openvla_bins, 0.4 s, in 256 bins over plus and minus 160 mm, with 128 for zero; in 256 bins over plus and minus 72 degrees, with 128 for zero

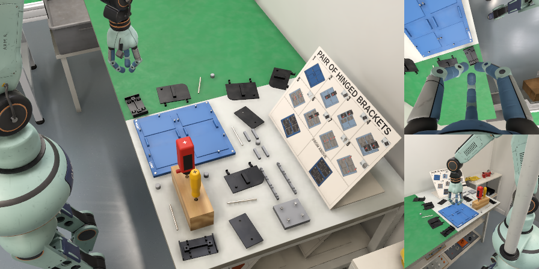R -235 -212 1385, 0 68 74, -89 -33 31, 15, tips 0 -15 147, 13 7 146, -13 7 146. Base. Camera 1927, -1 -67 -74

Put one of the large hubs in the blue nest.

126 147 198 127 89 84 26 128 128 128 128 128 128 128 128 128 128 128 128
